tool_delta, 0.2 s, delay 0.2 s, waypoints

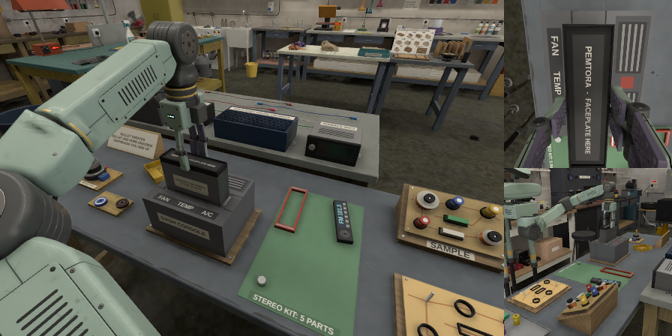R -145 308 482, -1 100 0, 41 0 91, 46. Base. Camera 545, 0 58 82, 100 0 0

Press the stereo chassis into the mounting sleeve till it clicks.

R500500550500500500488 B500500500
